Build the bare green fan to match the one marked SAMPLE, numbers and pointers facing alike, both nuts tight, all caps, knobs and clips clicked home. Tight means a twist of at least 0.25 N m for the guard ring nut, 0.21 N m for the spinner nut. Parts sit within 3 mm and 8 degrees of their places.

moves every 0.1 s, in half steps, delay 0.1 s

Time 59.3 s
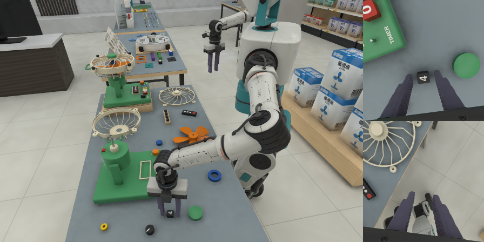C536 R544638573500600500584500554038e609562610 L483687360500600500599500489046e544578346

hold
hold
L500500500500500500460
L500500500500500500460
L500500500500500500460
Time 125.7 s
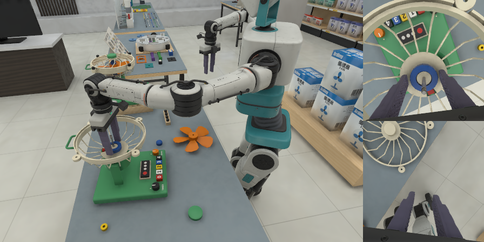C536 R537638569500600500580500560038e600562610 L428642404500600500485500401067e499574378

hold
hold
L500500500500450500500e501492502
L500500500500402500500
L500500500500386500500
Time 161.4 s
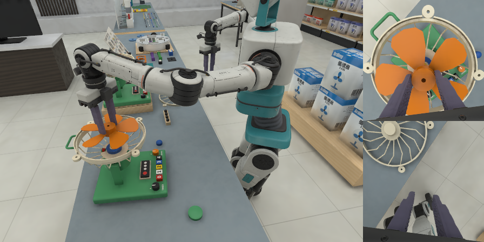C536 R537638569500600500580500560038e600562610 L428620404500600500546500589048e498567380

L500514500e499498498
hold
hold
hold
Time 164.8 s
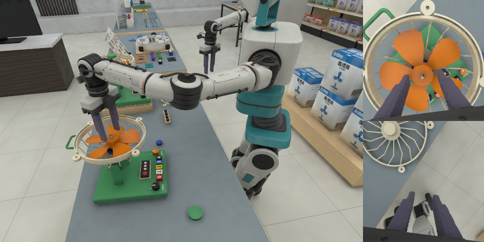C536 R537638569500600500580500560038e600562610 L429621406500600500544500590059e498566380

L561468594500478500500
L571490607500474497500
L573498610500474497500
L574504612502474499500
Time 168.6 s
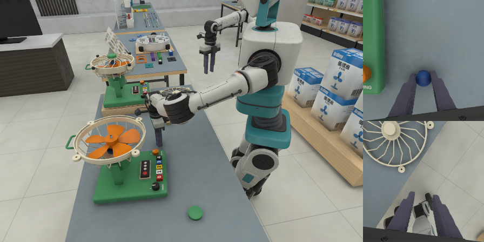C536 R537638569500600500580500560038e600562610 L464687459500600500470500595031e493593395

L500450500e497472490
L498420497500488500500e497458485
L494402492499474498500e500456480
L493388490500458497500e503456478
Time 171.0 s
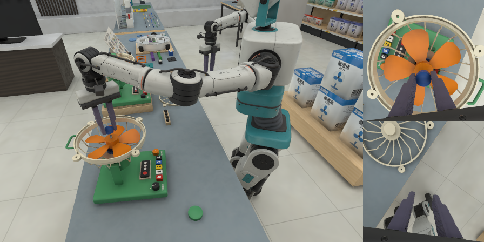C536 R537638569500600500580500560038e600563610 L428622404501600500419501441031e498567381

hold
L501510502
L501520502500500503500
L501524502
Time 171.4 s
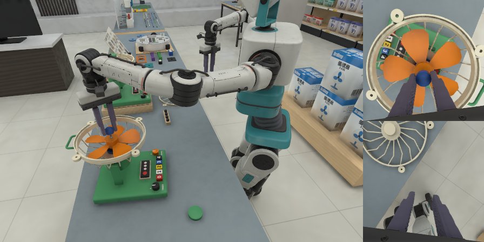C536 R537638569500600500580500560038e600563610 L428624404500600500419500441031e498568380

L498520501
L500516500
L500512500
L500506500
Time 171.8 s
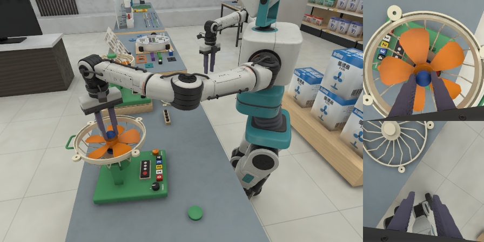C536 R537638569500600500580500560038e600563610 L428628404500600500419500441031e499569379

hold
hold
L501502502500548500500e502492499
L501502502500594500500
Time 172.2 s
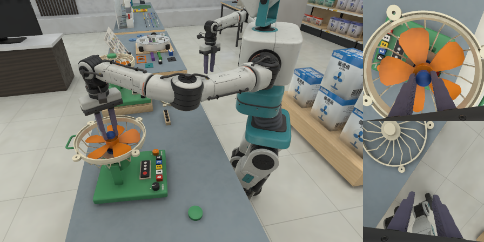C536 R537638569500600500580500560038e600563610 L428628404499600500412499453031e499569379

L501502502500610500500
L500502500499612498500
L500502500499614498500
L500502500500612500500e502494499
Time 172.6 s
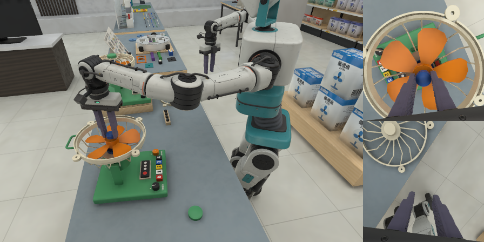C536 R537638569500600500580500560038e600563610 L428628404500600500406500535031e499569379

L500502500500610500500
L500502500499610498500
L500502500500612500500
L500500500500612500500
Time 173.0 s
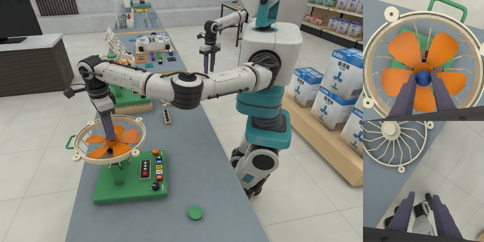C536 R537638569500600500580500560038e600563610 L428628404500600500464499593031e499569379

L500500500498610501500
L500500500498610501500e497496500
L500500500499612498500
L500500500498612501500
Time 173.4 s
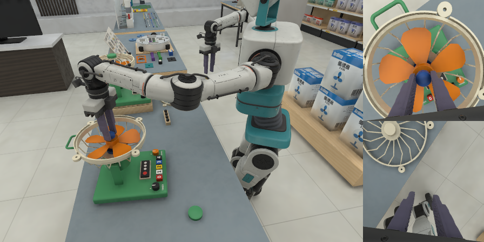C536 R537638569500600500580500560038e599562610 L428628404500600501546500589031e498569379

L500500500498610501500
L501500502497610500500e500496503
L501500502498612501500
L501500502498612501500
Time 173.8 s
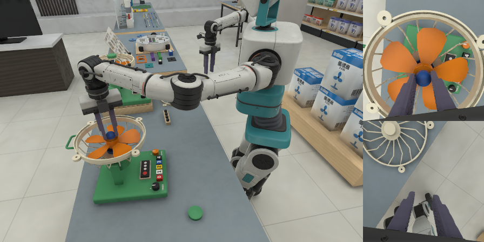C536 R537638569500600500580500560038e600563610 L428628404500600500597500525031e498569379

L501500502500612500500
L500500503500610500500e498498501
Re500500500 L500500503500610500500
L501500502500612500500e502496499
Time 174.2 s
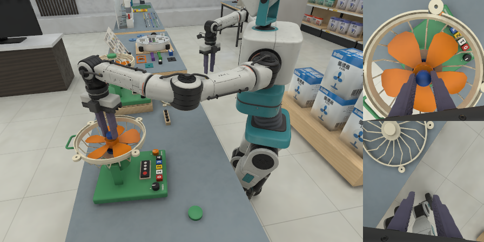C536 R537638569500600500580500560038e599562610 L428628404500600500583500445031e498570379

L501500502500612500500
L501500502500612500500
L501500502500610500500
L501500502500602500511e502494499
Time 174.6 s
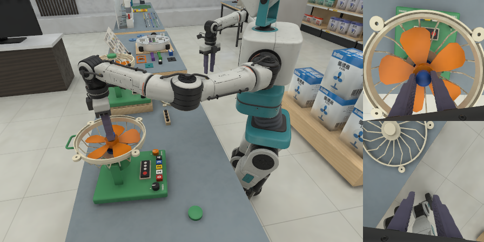C536 R537638569500600500580500560038e600563610 L428628404500600500514500401031e498570379

L501500502500564500500
L501500502500524500500
hold
L499500498
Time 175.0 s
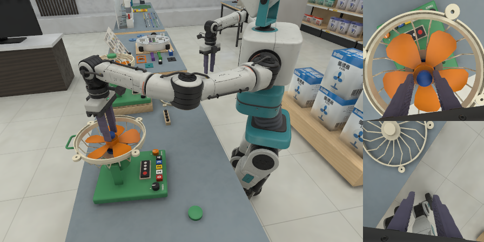C536 R537638569500600500580500560038e600563610 L428628404500600500484500401042e499569379

hold
hold
hold
L500500500500450500500
L500500500500402500500
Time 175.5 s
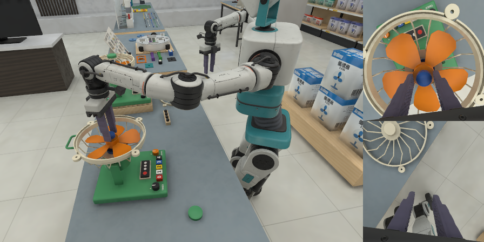C536 R537638569500600500580500560038e600563610 L428628404500600500485500401042e499569379

L500500500500386500500
L500500500500384500500
L500500500500384500500e498498501
L500500500500384500500
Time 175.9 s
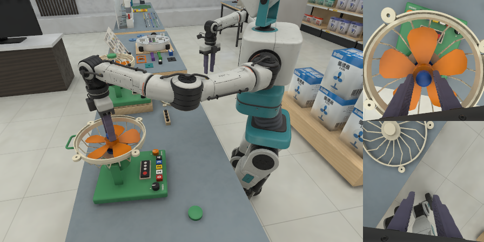C536 R537638569500600500580500560038e600562610 L428628404500600500569500428042e498569379

L500500500500384500500
L500500500500384500500e498498501
L500500500500384500500
L500500500500384500500
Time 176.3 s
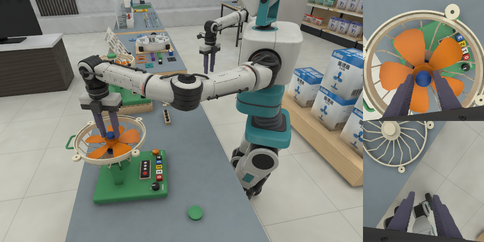C536 R537638569500600500580500560038e599562610 L428628404500600500600500507042e498569379

L500500500500384500500e504496499
L500500500500384500500
L500498500500384500500
L500500500500386500500
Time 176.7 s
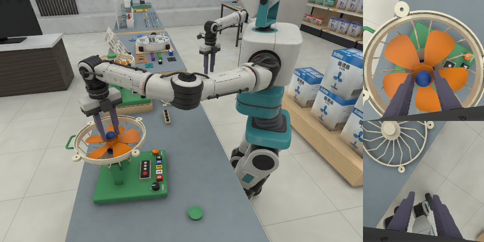C536 R537638569500600500580500560038e600563610 L428628404500600500558500582042e498569379

L500502500500386500500e500498500
L500500500500384500500
L500498500500384500500
L500500500500384500500
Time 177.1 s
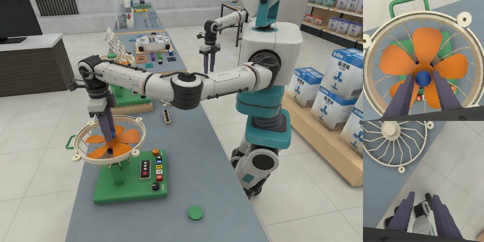C536 R537638569500600500580500560038e600563610 L428628404500600499474501597042e498569380

L500500500501384502500e500496497
L501500502501384502500
L501500502500384500500
L500502500502384499500
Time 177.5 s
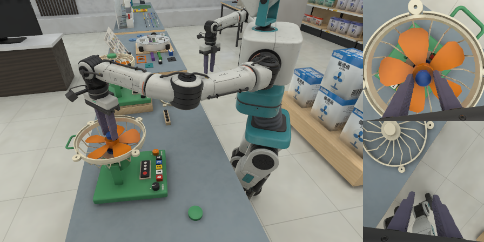C536 R537638569500600500580500560038e600562610 L428628404500600500409500541042e498569379

L499500498500384500500e500498500
L500500497500384500500
L500500500500386500500
L500502500500392500460e500498500
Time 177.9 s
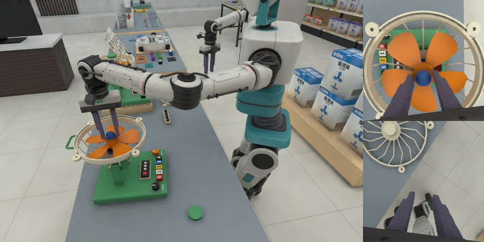C536 R537638569500600500580500560038e599562610 L428628404500600500406500466042e498569380

L498500501500432500460
L500498500500478500460
hold
L501500502500500500490
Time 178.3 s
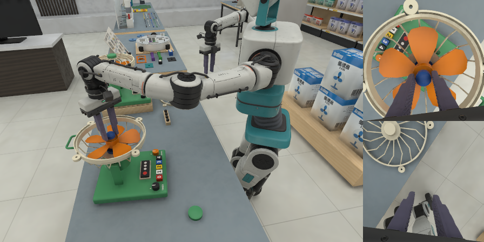C536 R537638569500600500580500560038e600562610 L428628404500600500435500424031e498569380

L501500502500500500490
L501500502500500500490
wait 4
L501500502500550500500
L501500502500598500500
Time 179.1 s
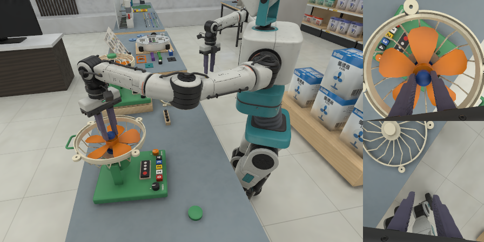C536 R537638569500600500580500560038e600562610 L428628404500600500432500427031e498569380

L500500500500614500500
L500500500500616500500e500498500
L500500500500616500500
L500500500500616500500
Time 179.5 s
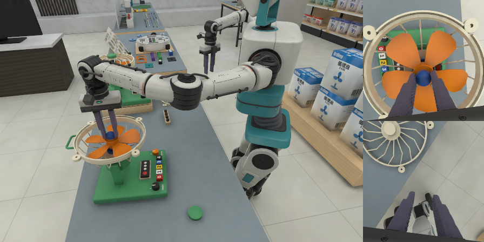C536 R537638569500600500580500560038e600562610 L428628404500600500400500504031e498569380

L500500500500616500500e502496499
L500500500500616500500
L500500500500616500500
L500500500500616500500
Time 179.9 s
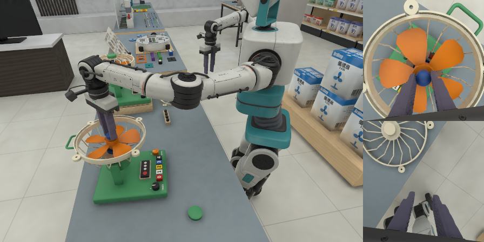C536 R537638569500600500580500560038e600562610 L428628404500600500440500580031e498569379

L500500500500616500500e502494499
L498500501500616500500
L498500501500616500500
L498500501500616500500
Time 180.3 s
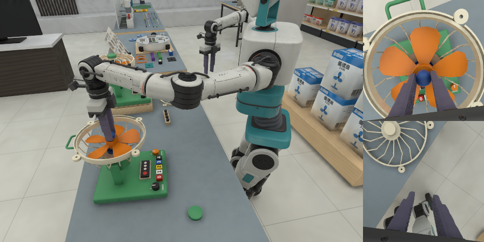C536 R537638569500600500580500560038e600563610 L428628404500600500513500599031e499569379

L498500501500616500500
L500500503500616500500
L500500503500616500500e497496502
L500500503500616500500
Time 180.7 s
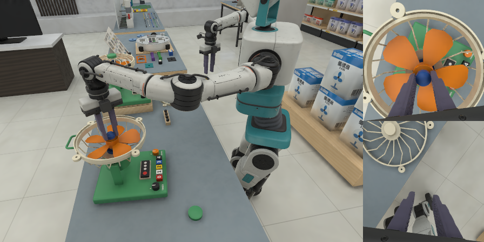C536 R537638569500600500580500560038e600562610 L428628404500600500590500544031e499569379

L500500503500616500500
L500500503500616500500
L500500503500616500500e503496500
L501500502500616500500
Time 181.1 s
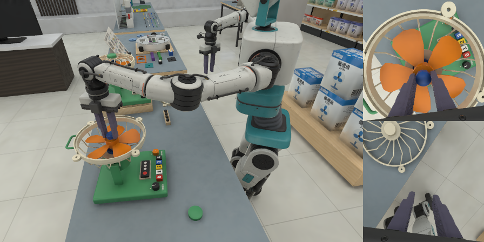C536 R537638569500600500580500560038e600563610 L428628404500600500591500459031e498569379

L501500502500616500500
L501500502500616500500
L501500502500616500500e500496500
L501500502500608500511
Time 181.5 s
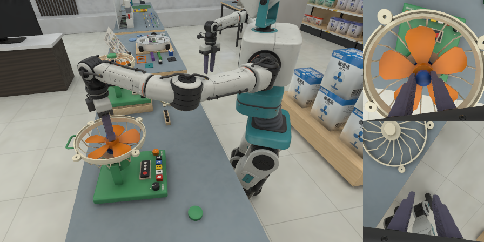C536 R537638569500600500580500560038e600563610 L428628404500600500526500404031e498569379

L501500502500568500500
hold
hold
hold
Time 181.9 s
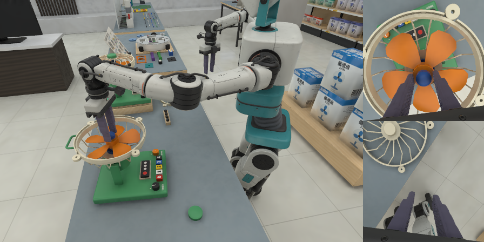C536 R537638569500600500580500560038e600563610 L428628404500600500486500401042e498569379

hold
L500500500500500500500
L500500500500492500500
L500500500500452500500
L500500500500408500500
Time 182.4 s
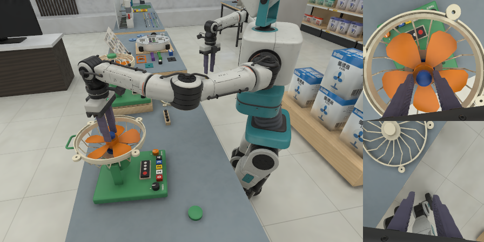C536 R537638569500600500580500560038e600563610 L428628404500600500493500400042e498570379

L500500500500388500500e502496499
L500500500500384500500
L500500500500384500500
L500500500500384500500
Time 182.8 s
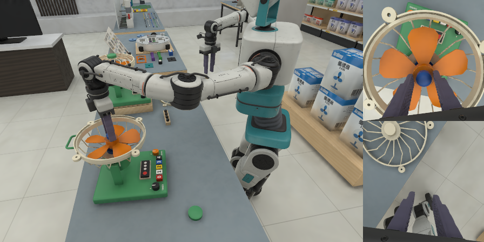C536 R537638569500600500580500560038e600562610 L428628404500600500569500428042e498569379

L500500500500384500500e502496499
L502500499500384500500
L500500500500384500500
L499500498500384500500
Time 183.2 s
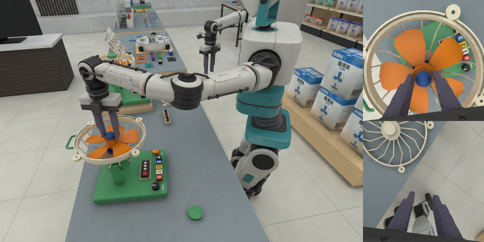C536 R537638569500600500580500560038e600563610 L428628404500600500600500508042e499569379

L500500500500386500500e498496501
L500500500500386500500
L500500500500384500500
L500500500502384499500
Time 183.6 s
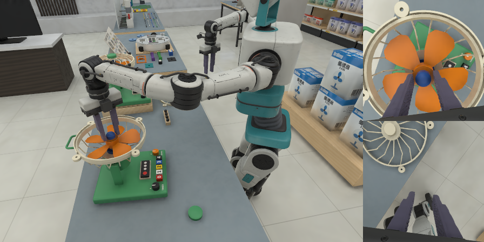C536 R537638569500600500580500560038e600562610 L428628404499600500558501582042e499569379

L500500500502384499500e500496503
L500500500500384500500
L500498500500384500500
L501500502500386500500
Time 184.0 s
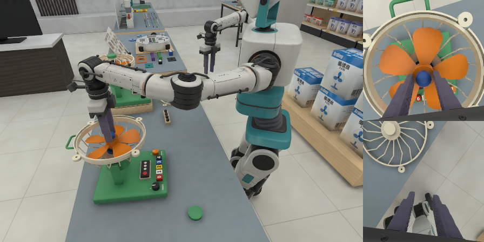C536 R537638569500600500580500560038e600563610 L428628404500600500473500596042e498569379

L500502500500386500500e500496500
L500500500500384500500
L500498500500384500500
L500502500500384500500
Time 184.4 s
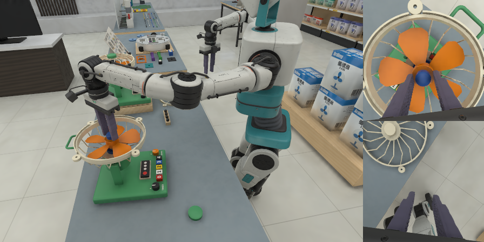C536 R537638569500600500580500560038e600563610 L428628404500600500409500541042e498569380

L500500500500384500500e502500499
L500500500500384500500
L500500500501386502500
L500500500501394502460e502496496
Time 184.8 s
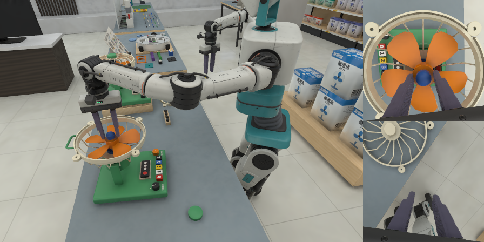C536 R537638569500600500580500560038e600562610 L428628404500600500406500466042e498569380

L500500500500432500460
L500500500500476500460
L500500500
hold
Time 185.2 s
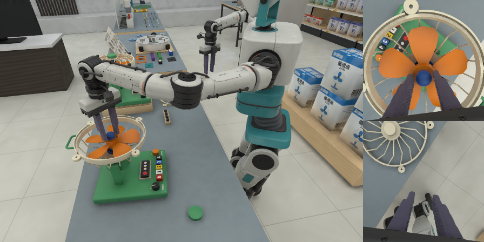C536 R537638569500600500580500560038e600563610 L428628404500600500435500424042e498569379

L501500502500500500490
L501500502500500500490
L501500502500500500490
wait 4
L501500502500550500500
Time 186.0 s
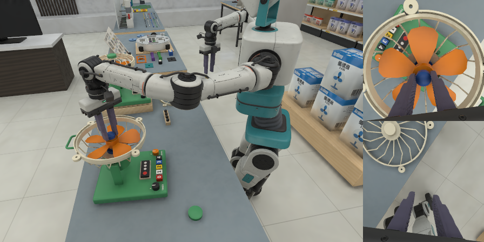C536 R537638569500600500580500560038e600563610 L428628404500600500435500424031e498569379

L501500502500598500500
L500500500500616500500
L500500500500616500500e500496500
L500500500500616500500
